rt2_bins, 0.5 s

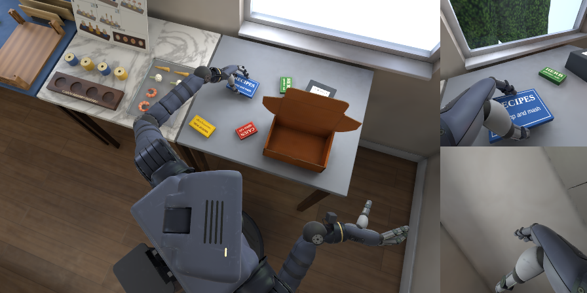R 498 -300 1090, 98 -3 -17, 3 -95 31, 96, tips 15 -12 123, 21 106 124, 4 106 125, -13 107 122, -28 104 102. L 568 445 885, 27 -48 -83, -92 -38 -7, 75, tips 17 0 125, 24 -86 126, 6 -93 126, -9 -40 58, -21 -40 53. Base. Camera 94 -93 2010, 17 31 -94, 77 -64 -7

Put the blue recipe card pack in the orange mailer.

0 128 128 128 128 128 128 0 128 128 128 128 128 128 128 128 128 128 128 128 128 128 128 62 65 160 133 131 115 94 129 130 128 128 128 128 128 127 128 127 127 128 128 127 127 128 128 128
